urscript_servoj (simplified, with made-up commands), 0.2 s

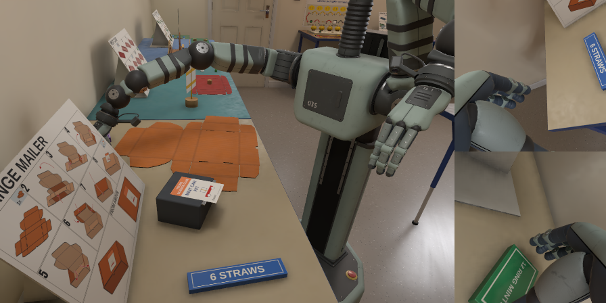R joints 103 33 39 44 20 -26 -60, 699 -368 834, 3 1 -100, 98 19 3, 81, tips 13 -10 103, 18 89 104, 3 90 105, -11 90 102. L joints 170 -19 -51 122 -51 -23 -7, 421 306 1082, 0 0 -100, -100 0 0, 81, tips 13 10 103, 18 -89 104, 3 -89 105, -11 -90 102. Torso joints 642. Base. Camera 906 445 1318, -58 -65 -50, -76 65 4
right: servoj([1.7960, 0.5678, 0.6726, 0.7757, 0.3438, -0.4544, -1.0488])
right: rq_move(0)
right: set_thumb([0.013, -0.010, 0.103])
right: set_index([0.018, 0.089, 0.104])
right: set_middle([0.003, 0.090, 0.105])
right: set_ring([-0.011, 0.090, 0.102])
left: servoj([2.9671, -0.3372, -0.8873, 2.1294, -0.8828, -0.4030, -0.1167])
left: rq_move(0)
left: set_thumb([0.013, 0.010, 0.103])
left: set_index([0.018, -0.089, 0.104])
left: set_middle([0.003, -0.089, 0.105])
left: set_ring([-0.011, -0.090, 0.102])
set_torso([0.642])
set_base([0.000, 0.000, 0.0000])

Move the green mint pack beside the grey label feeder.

right: servoj([1.7641, 0.5674, 0.6767, 0.7670, 0.3204, -0.4415, -1.0452])
